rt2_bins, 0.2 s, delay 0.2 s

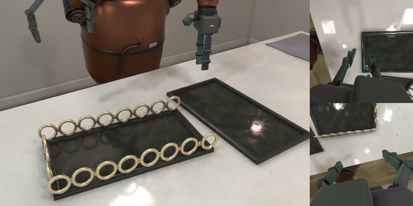R 547 -428 280, 0 0 -100, 0 -100 0, 138. L 572 59 99, -1 0 -100, 96 -28 -1, 41. Camera 1402 -659 582, -73 45 -52, 52 85 0

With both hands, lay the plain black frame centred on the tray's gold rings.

0 128 128 128 128 128 128 0 129 128 120 128 128 141 178
